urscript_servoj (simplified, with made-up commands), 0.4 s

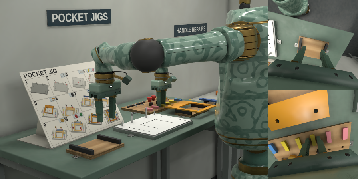R joints 81 63 -96 93 106 -84 77, 465 -386 30, 0 0 -100, 36 93 0, 25. L joints 91 50 -92 99 118 -103 61, 487 263 126, 0 0 -100, 35 94 0, 50. Torso joints 360. Base. Camera -40 1518 479, 31 -93 -19, -95 -32 -2
right: servoj([1.4200, 1.0998, -1.6810, 1.6303, 1.8537, -1.4693, 1.3502])
right: rq_move(198)
left: servoj([1.5905, 0.8761, -1.6012, 1.7347, 2.0648, -1.7937, 1.0606])
left: rq_move(139)
set_torso([0.360])
set_base([0.000, 0.000, 0.0000])

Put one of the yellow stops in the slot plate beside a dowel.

right: servoj([1.4184, 1.0955, -1.6810, 1.6261, 1.8539, -1.4686, 1.3498])
right: rq_move(232)
set_base([0.000, 0.000, 0.0001])
